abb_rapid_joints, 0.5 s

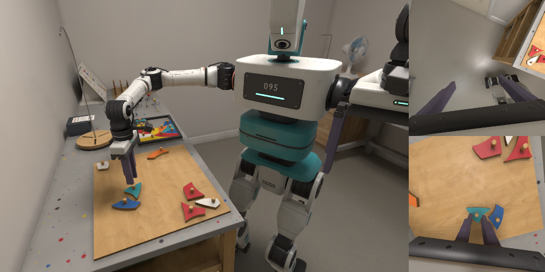R joints 89 52 -94 86 -90 86 -93, 514 -324 73, 0 -1 -100, 80 60 -1, 26. L joints -22 132 38 100 129 -91 32, 409 318 311, 0 0 -100, 0 -100 0, 128. Torso joints 335. Base. Camera 850 295 573, -69 -57 -46, -63 78 -2
T_ROB_R: MoveAbsJ [89.1,52.2,-93.7,86.3,-90.5,85.9,-92.8], vmax, fine, tool0;
T_ROB_R: g_MoveTo 26.5;
T_ROB_L: MoveAbsJ [-22.3,131.8,37.7,100.2,128.9,-90.6,32.2], vmax, fine, tool0;
T_ROB_L: g_MoveTo 128.0;
Set_torso [335.1];
Set_base [0.0,0.0,0.0];

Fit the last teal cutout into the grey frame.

T_ROB_R: MoveAbsJ [88.0,52.3,-93.9,86.4,-91.2,84.5,-92.8], vmax, fine, tool0;
